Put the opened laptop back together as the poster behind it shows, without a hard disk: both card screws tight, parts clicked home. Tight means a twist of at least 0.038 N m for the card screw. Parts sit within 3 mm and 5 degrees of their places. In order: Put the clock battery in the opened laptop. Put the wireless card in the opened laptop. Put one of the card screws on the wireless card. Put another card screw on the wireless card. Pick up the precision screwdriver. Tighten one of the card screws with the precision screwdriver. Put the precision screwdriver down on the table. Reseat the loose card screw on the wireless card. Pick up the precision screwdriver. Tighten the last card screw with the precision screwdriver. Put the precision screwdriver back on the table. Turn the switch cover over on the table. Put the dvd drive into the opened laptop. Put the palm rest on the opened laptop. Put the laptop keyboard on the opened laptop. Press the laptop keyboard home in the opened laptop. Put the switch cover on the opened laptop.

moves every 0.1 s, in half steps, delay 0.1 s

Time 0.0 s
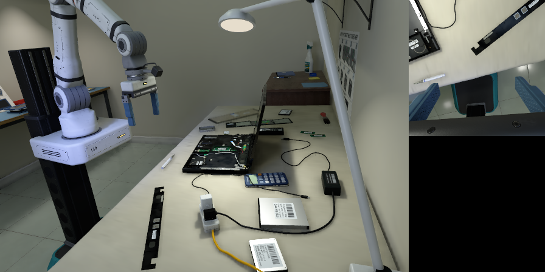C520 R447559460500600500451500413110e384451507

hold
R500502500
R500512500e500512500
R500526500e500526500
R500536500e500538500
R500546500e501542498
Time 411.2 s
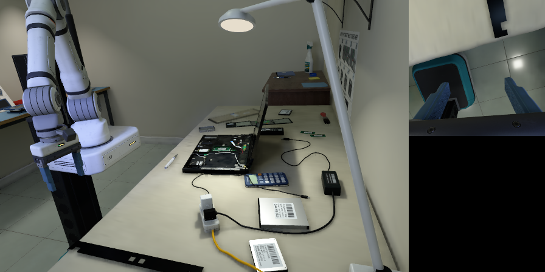C520 R397587417500600500451500413080e381464481

R502500501 B504501551
B504501559
R502500501 B505501567
B504501574
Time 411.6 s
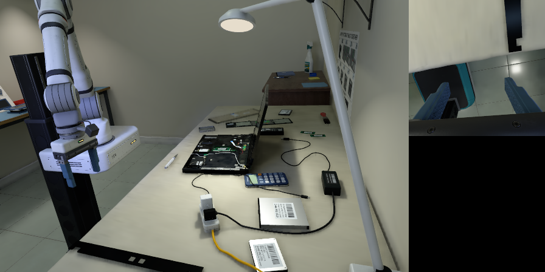C520 R411587421500600500461500408080e388464484

B505501581
B505502589
B507502595
R502500501 B508503600
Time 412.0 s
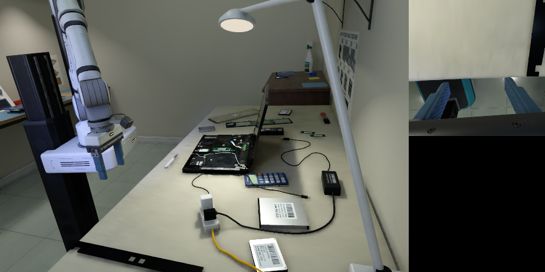C520 R430587431500600500477500403080e397464489

B506502605
B506503610
R499498502 B508505610
B508504613
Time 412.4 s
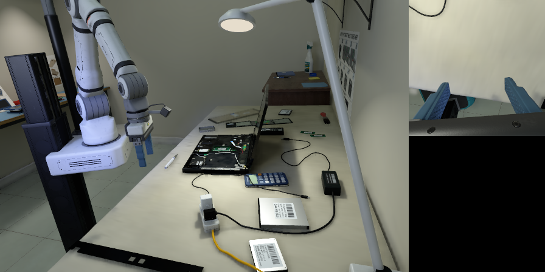C520 R453587449500600500500500400080e408463497

B507504616
B507506616
B507507616
B504505618
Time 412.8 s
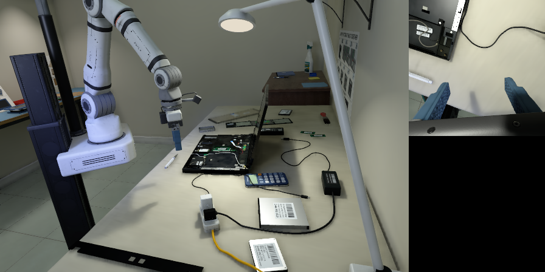C520 R472587472500600500522500402080e415463507

B509511612
B511511601
B508505593
B509509594
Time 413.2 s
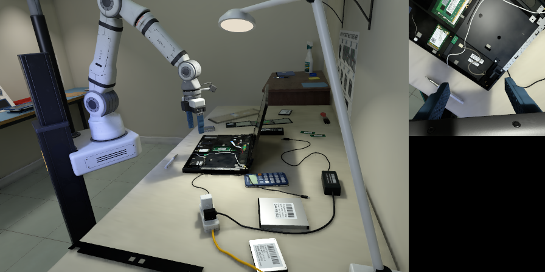C520 R486587505500600500550500414080e421463521

B510511587
B506506586
B507511588
B507513580
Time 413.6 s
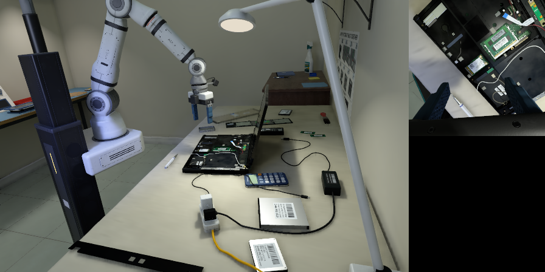C520 R492587535500600501570501429080e425463537

B502509577
B503512578
B504515573
B502512570
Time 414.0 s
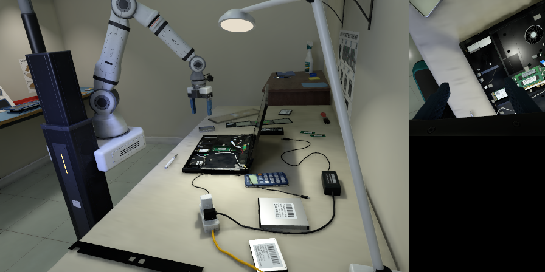C520 R489587568500600500585499447080e424463553

B502514569
R500500500 B503517561
B501515556
B502516555
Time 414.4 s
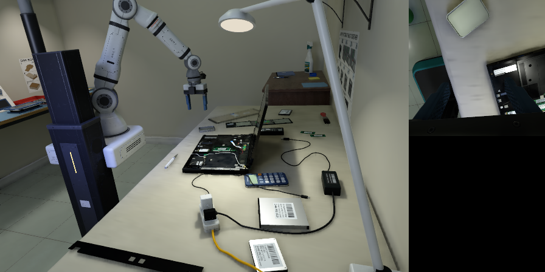C520 R484587584500600500591500459080e422463560

B502518548
B502517543
B502517539
B502518531
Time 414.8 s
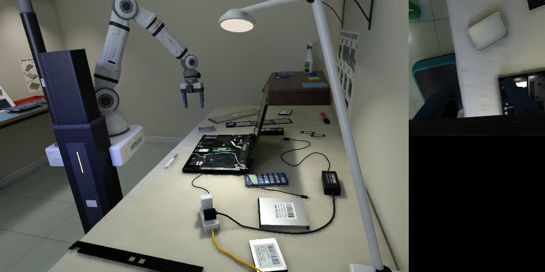C520 R479587596500600500595500470080e419464567

R497500501 B501518526
B501518521
hold
B498519509
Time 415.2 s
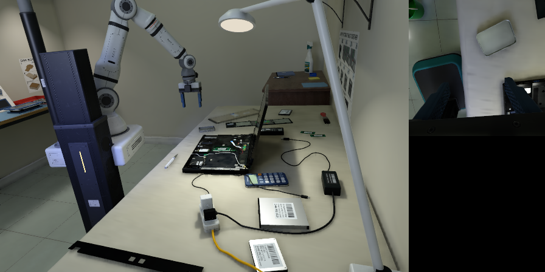C520 R477587599500600500596500473080e418463568

R503500499 B493519506
B488518506
B483517509
B477517510
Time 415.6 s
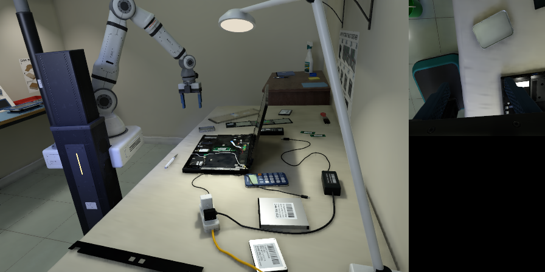C520 R477587593500600500596500471080e418464564

B472516510
B467516509
R501500498 B462515508
B458514507
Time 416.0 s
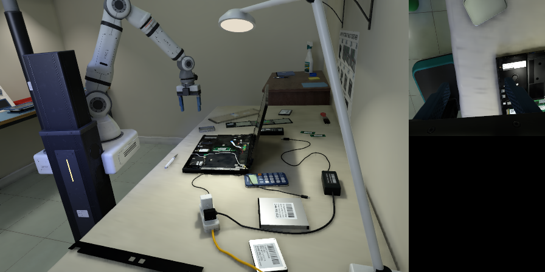C520 R476587577500600500595500469080e416464550

B455513506
B451513506
B448512505
B446511504
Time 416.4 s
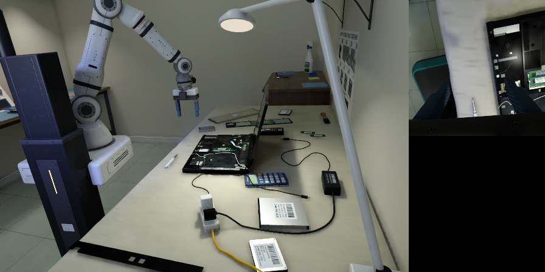C520 R474587553500600500594500467080e413464529

B444510503
B442510502
B441509502
B441508503
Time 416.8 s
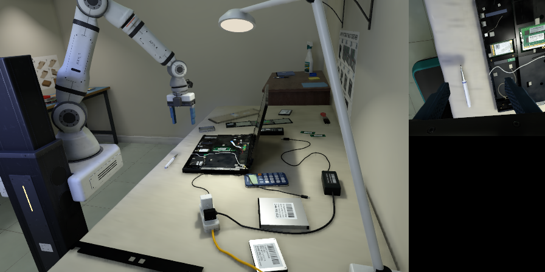C520 R470587525500600500593500463080e409464504

B442507503
B443507502
B445506502
B447506502
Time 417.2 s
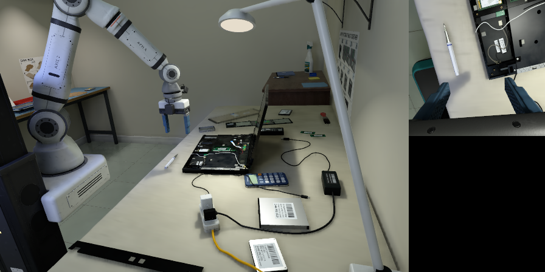C520 R465587497500600500592500460080e403464478

B449505502
B452505503
B456505502
B460504502
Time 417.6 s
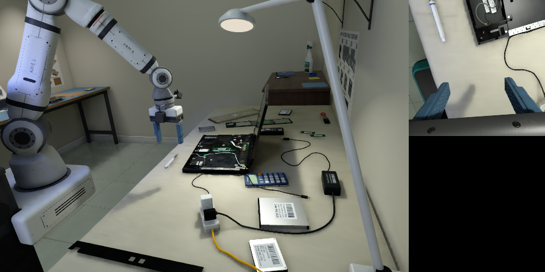C520 R460587474500600500591500458080e398464455

B464504504
B469504504
B474504505
B479504506
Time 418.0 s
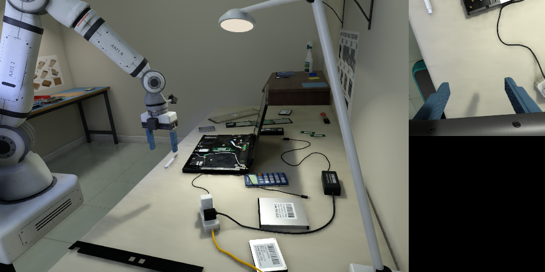C520 R457587457500600500590500456080e393464437

B485504506
B491504506
B496504506
hold
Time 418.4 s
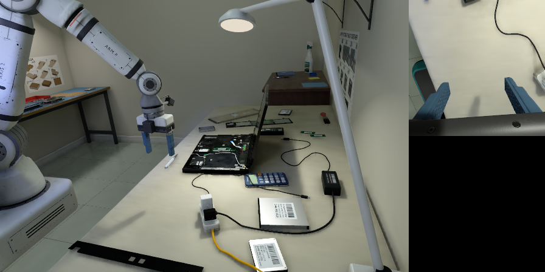C520 R455587452500600500590500456080e392464433

hold
hold
hold
hold
